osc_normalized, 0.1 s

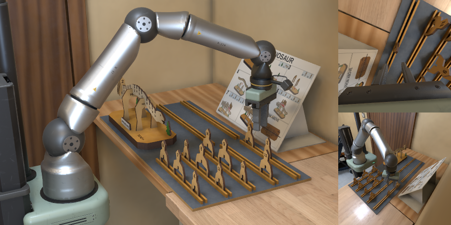R 623 -94 113, 0 1 -100, -89 -46 0, 34. Base. Camera -283 -1441 750, 38 86 -34, 91 -42 -3

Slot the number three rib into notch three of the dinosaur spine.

[0.010, -0.060, -0.021, -0.006, -0.001, -0.027, 0.38, 0.000, 0.000, 0.000]
